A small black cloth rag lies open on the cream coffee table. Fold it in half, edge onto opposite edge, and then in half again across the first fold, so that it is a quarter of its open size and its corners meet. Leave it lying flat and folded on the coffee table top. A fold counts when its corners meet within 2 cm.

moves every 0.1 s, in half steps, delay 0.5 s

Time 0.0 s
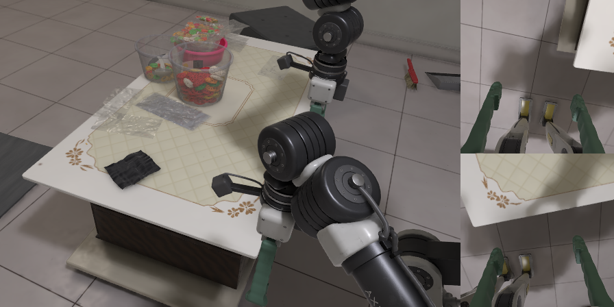C539 R555632424500600500536500593124e590538483 L528640346500600500536500593124e570602273

hold
R488496502501502502500e490490498
R468488504501504502500e476474497
R440478507502508504500e457452491
R415470511503512505500e440432485
R398466513506514506500e431420478
R394464513506514506500e432416470
R394462513505514509500e442430467
R397462514505514509500e454458468
R397464514505512509500e456472464
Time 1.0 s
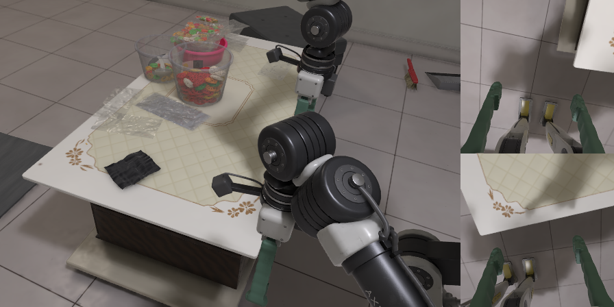C539 R546629425498600501540500592124e585533482 L528640346500600500536500593124e570602273

R395464515506512508500
R396464513506514508500
R396464513505514509500
R397464514505514509500e454478448
R397464514506514508500
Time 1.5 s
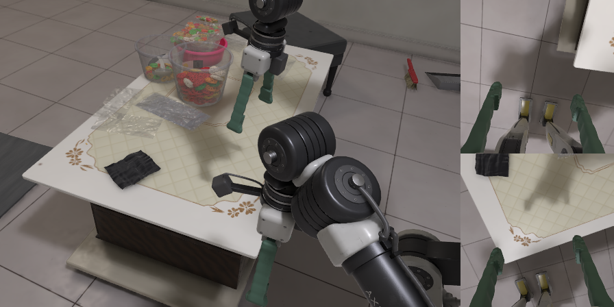C539 R517619429492599507552499585124e569514474 L528640346500600500536500593124e570602273

R395462515506514508500
R397464514505514509500
R401466514505512509500
R411470511506512508500e457488414
R424476511506510506500e464488415
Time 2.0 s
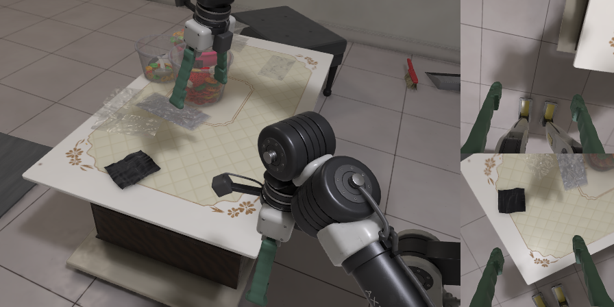C539 R489609433487598512563498578124e556509462 L528640346500600500536500593124e570602273

R440480507506508506500
R463488506
hold
hold
hold
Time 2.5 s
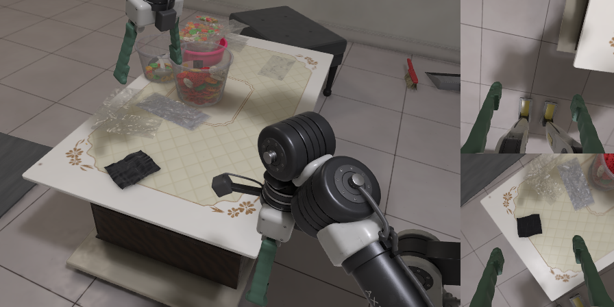C539 R462600437483597518572499569124e544505441 L528640346500600500536500593124e570602273

hold
R499504498 L500502500
R499512498e499518507 L500510500e502510499
R500524500e499536514 L502522499e500522500
R501536502e497550520 L502534499e500536500
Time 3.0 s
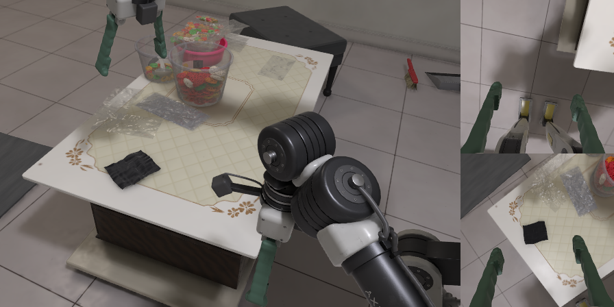C539 R456598438482596521574499567124e539505429 L528640346500600500536500593124e570602273

R498542501e496556522 L500542500e498544501
R500552500e495562525 L500548500e497548499
R500554500e494564523 L500552500499500498500e496548497
R500552500499500498500e495562521 L500550500e495546498
R500546500e495556521 L500544500500500500500e495546498
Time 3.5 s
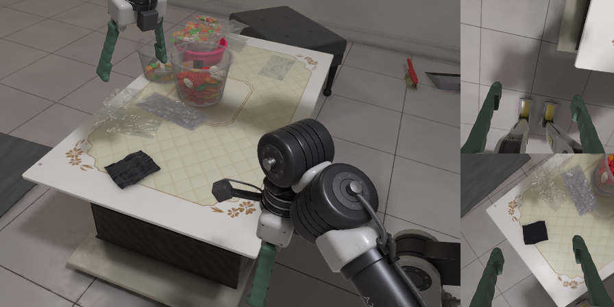C539 R456602437482596521574500567124e539509430 L528644346500600500536500593124e570605273

R500542500e494552523 L500540500e495546498
R498536501e494550523 L500538500e495546498
R498538501e493550522 L500540500e498546501
R500542500e495548521 L500542500e505548504
R500542500500500500500e493546522 L500546500e508548507
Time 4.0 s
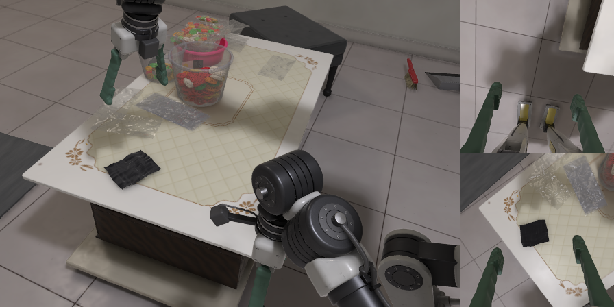C539 R456616438482596520574499567124e538526436 L528657346501600499536500593124e569617272

R500538500e493540522 L500544500499500498500e506546506
R500538500e493534517 L502546499e502544504
R500538500e492534515 L502550499499500498500e500542500
R498538501e494534514 L502550499498500496500e498542501
R498536501e494534514 L500542500e496540500
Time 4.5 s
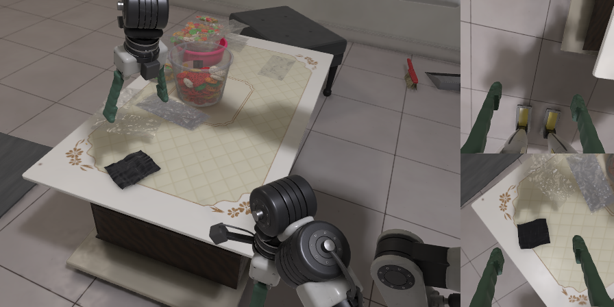C539 R456627438482596520574499568124e536540442 L528669346501600500536500593124e569630272

R500536500e494534514 L498530501501500502500e490538494
R500534500e496532514 L495522503503500505500e484538488
R500534500e496534514 L496524502e485536490
R500536500501500502500e497536511 L498532501501500502500e492534493
R502536499e497536511 L500536500e497530495
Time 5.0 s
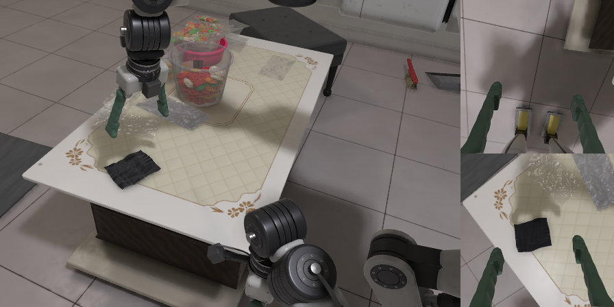C539 R456638438482596520574500568124e534552448 L529683346503600499536500593124e569644273

R502532499e497534506 L500534500e498528496
R500526500e497528504 L500526500e499524498
R500518500e498518501 L500516500e504516498
hold
L500502500
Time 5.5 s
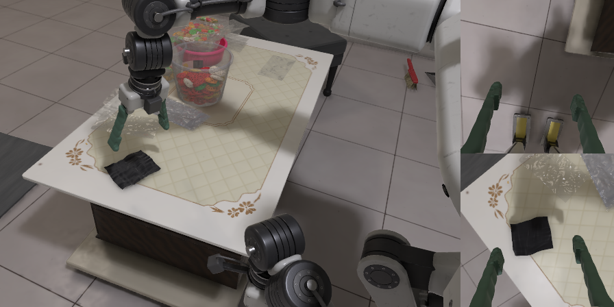C539 R456648438481596521574500568124e533562451 L528691346500600500536500593124e566654271

hold
hold
hold
R494512501499500498460e494498489
R485526501495500496460e491496480
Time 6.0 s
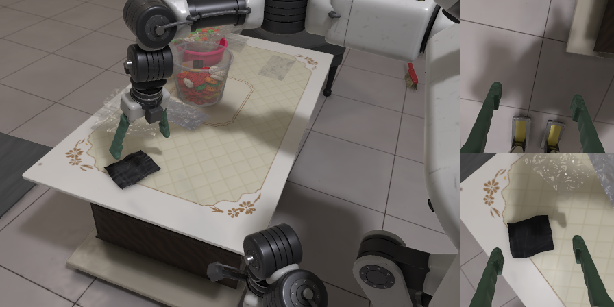C539 R456652438481596521574500568124e533566452 L528694346500600500536500593124e566657271

R476538502493498495460e481506465
R472548503493498495460
R474552502495498496460
R479548502495498496460
R485544501496498497460
R492540502500498500460
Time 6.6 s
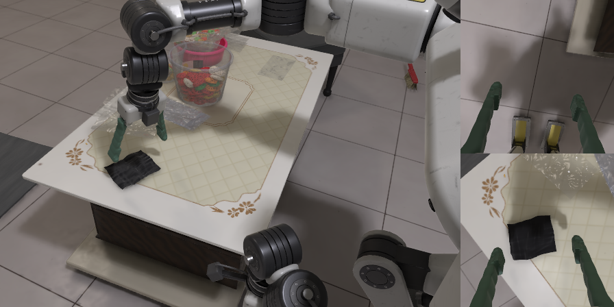C539 R454655438483597518574500568117e532565449 L528695346500600500536500593124e566657271

R497534499500500500472
R497528499
R498520501
R501514502
R501512502
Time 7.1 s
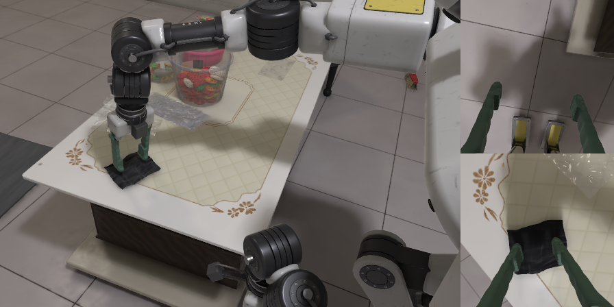C539 R448668439487598514572500569046e527572436 L528695346500600500536500593124e566657271

hold
hold
R500512500500500500490
R500512500500500500490
R501512502500500500490
R503512501500500500491
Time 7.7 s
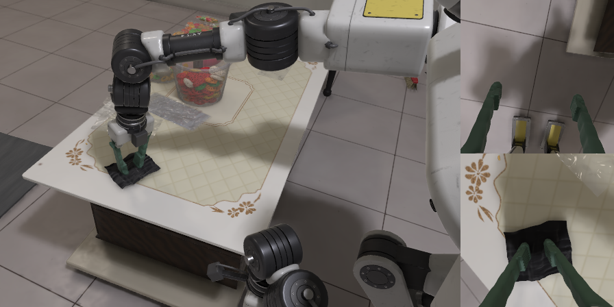C539 R448673438487598513572500569025e526576432 L528694346500600500536500593124e566657271

R502510499500500500492
hold
R500508500502500499495
hold
hold
hold
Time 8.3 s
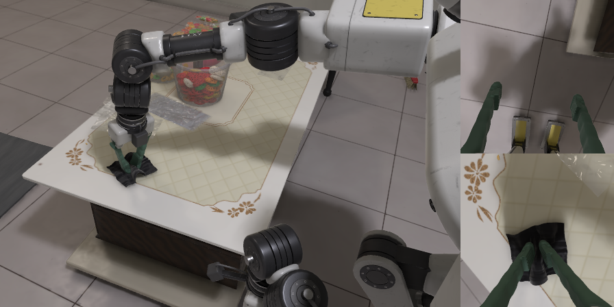C539 R448673438487598513572500569005e526576432 L528695346500600500536500593124e566657271

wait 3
R501492502497500504500
R501476502496500505500
R501460502490500510500
R501454497485500515500 L502500499
R501462502479500520500
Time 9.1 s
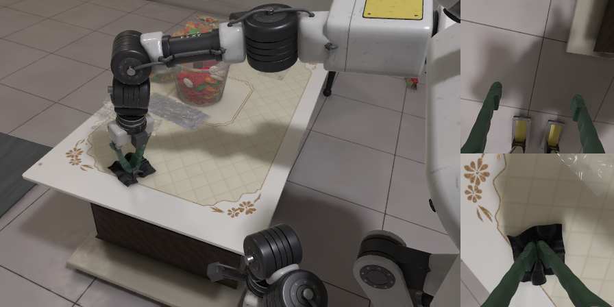C539 R448673438487598514572500569001e526576431 L528695346500600500536500593124e566657271

R501472502475500525500 L500500500
R505480504471500527500
R505482504471498527500
R502486504472498528500
R504488503472500528500
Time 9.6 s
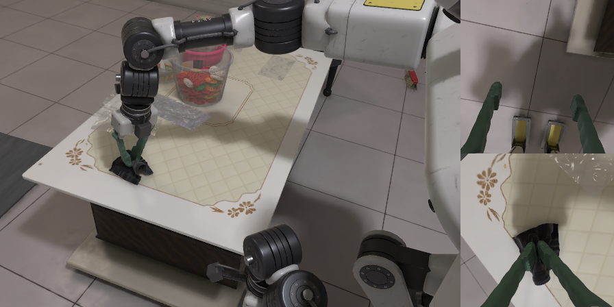C539 R448665438478597506572512569001e534573453 L528695346500600500536500593124e567657271

R505492504470500529500
R506494506472500528500e582542552
R509496509474500528500e574538542
R513502511475498525500e572536534
R521522523478498523500
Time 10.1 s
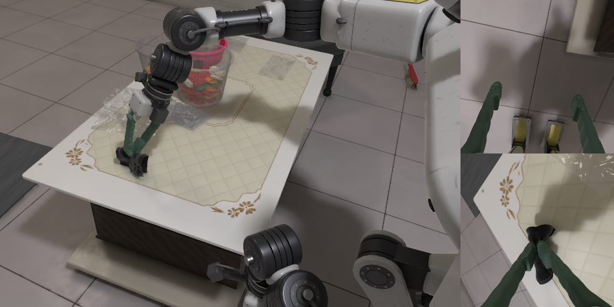C539 R449660439457589485566541563001e550579473 L528695346500600500536500593124e567657271

R530540531483500518500
R537544535489500513500
R537538535
R533528532
R530522527
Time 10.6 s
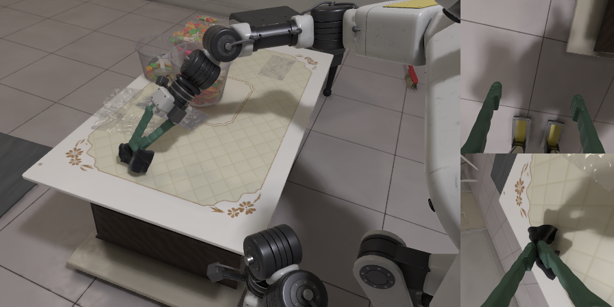C539 R451659441438570466552570549001e571590486 L528695346500600500536500593124e567657271

R525514521500500500500
R517508516
hold
R501502502
hold
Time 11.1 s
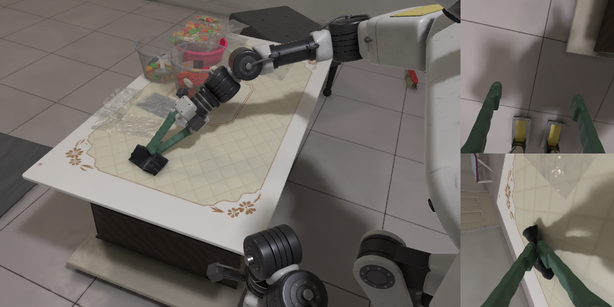C539 R460669450431561460545579543001e585597490 L528695346500600500536500593124e567657271

hold
hold
hold
hold
hold
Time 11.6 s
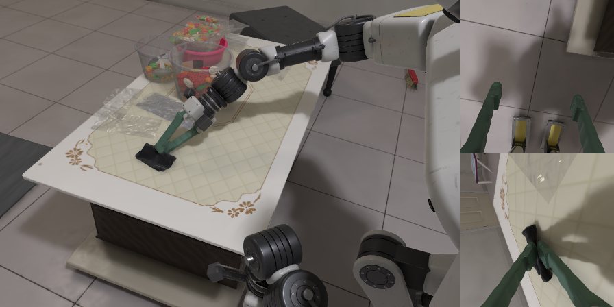C539 R464671454431561460545579543001e588598491 L528695346500600500536500593124e567657271

hold
hold
R500500500500500500513
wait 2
R501502502
hold
R505504504
R509504509
R513502511
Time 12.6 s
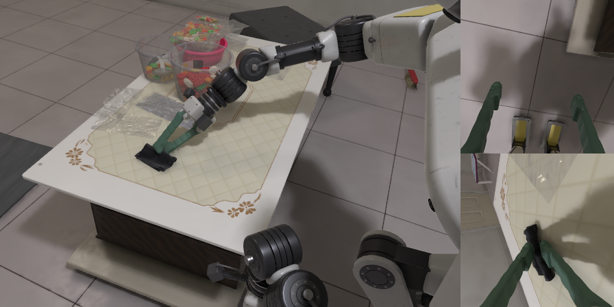C539 R463670453431560460544579543014e588598491 L528695346500600500536500593124e567657271

R514500513
R510500510e506486508
Re499482507
Re494482506
R500500500500500500513
R506490508505500493500e493470508
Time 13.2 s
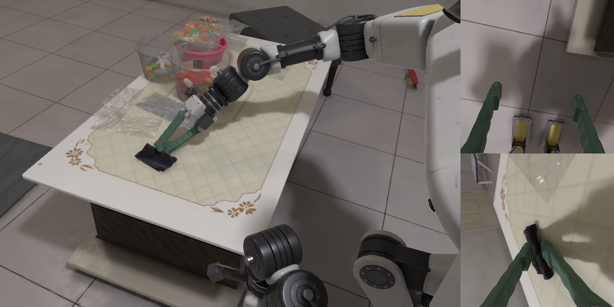C539 R465670455431561460544579543014e590597492 L528695346500600500536500593124e567657271

R517474516516500483500
R518466517527498479500
R508468507535492481500
R499474498538482482500
R494476494539470484500
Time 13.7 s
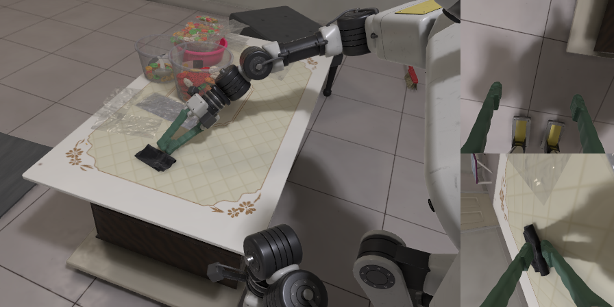C539 R466670456431561460545579543015e590594493 L528695346500600500536500593124e567657271

R492478493538460482500
R488480490535452481500e412444463
R483484484534448482500e407444452
R481488481531444481500e405438440
R480490479528442480500e398442427
